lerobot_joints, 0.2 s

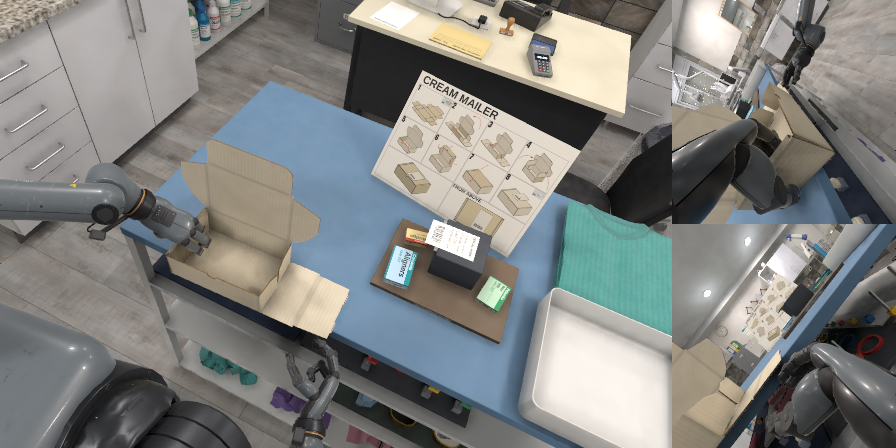R joints -26 0 16 82 134 -48 -44, 407 -238 835, 66 75 2, 75 -66 1, 46, tips 17 16 124, 26 78 125, 6 79 125, -13 40 67. L joints 35 55 -63 107 73 -32 -52, 525 86 902, 35 -8 -93, 5 100 -6, 35, tips 17 -21 124, 26 -72 124, 6 -72 125, -13 -40 66. Torso joints 787. Base. Camera 15 -315 1767, 62 10 -78, 31 -94 12
{"right_j1.pos": -25.9, "right_j2.pos": 0.0, "right_j3.pos": 15.8, "right_j4.pos": 82.2, "right_j5.pos": 133.5, "right_j6.pos": -48.5, "right_j7.pos": -44.1, "right_grip.pos": 48, "right_thumb_x.pos": 17.0, "right_thumb_y.pos": 15.6, "right_thumb_z.pos": 123.6, "right_index_x.pos": 26.4, "right_index_y.pos": 77.8, "right_index_z.pos": 124.7, "right_middle_x.pos": 5.6, "right_middle_y.pos": 78.6, "right_middle_z.pos": 124.5, "right_ring_x.pos": -13.1, "right_ring_y.pos": 40.4, "right_ring_z.pos": 67.0, "left_j1.pos": 35.5, "left_j2.pos": 55.3, "left_j3.pos": -63.4, "left_j4.pos": 106.7, "left_j5.pos": 73.4, "left_j6.pos": -32.3, "left_j7.pos": -52.5, "left_grip.pos": 36, "left_thumb_x.pos": 16.8, "left_thumb_y.pos": -21.1, "left_thumb_z.pos": 123.6, "left_index_x.pos": 25.8, "left_index_y.pos": -72.1, "left_index_z.pos": 124.2, "left_middle_x.pos": 5.6, "left_middle_y.pos": -72.2, "left_middle_z.pos": 124.7, "left_ring_x.pos": -13.1, "left_ring_y.pos": -39.9, "left_ring_z.pos": 66.3, "t1.pos": 786.8, "forward.pos": 0.0, "left.pos": 0.0, "turn_left.pos": 0.0}

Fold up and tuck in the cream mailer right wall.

{"right_j1.pos": -26.1, "right_j2.pos": 4.1, "right_j3.pos": 13.0, "right_j4.pos": 87.1, "right_j5.pos": 131.5, "right_j6.pos": -45.7, "right_j7.pos": -38.2, "right_grip.pos": 48, "right_thumb_x.pos": 17.1, "right_thumb_y.pos": 15.5, "right_thumb_z.pos": 123.6, "right_index_x.pos": 26.2, "right_index_y.pos": 78.4, "right_index_z.pos": 124.7, "right_middle_x.pos": 5.6, "right_middle_y.pos": 77.9, "right_middle_z.pos": 124.5, "right_ring_x.pos": -13.1, "right_ring_y.pos": 40.4, "right_ring_z.pos": 67.1, "left_j1.pos": 35.8, "left_j2.pos": 54.5, "left_j3.pos": -63.8, "left_j4.pos": 105.1, "left_j5.pos": 74.8, "left_j6.pos": -32.9, "left_j7.pos": -53.5, "left_grip.pos": 36, "left_thumb_x.pos": 16.7, "left_thumb_y.pos": -20.8, "left_thumb_z.pos": 123.4, "left_index_x.pos": 25.8, "left_index_y.pos": -72.3, "left_index_z.pos": 124.3, "left_middle_x.pos": 5.6, "left_middle_y.pos": -71.7, "left_middle_z.pos": 125.1, "left_ring_x.pos": -13.1, "left_ring_y.pos": -40.1, "left_ring_z.pos": 71.3, "t1.pos": 786.3, "forward.pos": 0.0, "left.pos": 0.0, "turn_left.pos": 0.0}
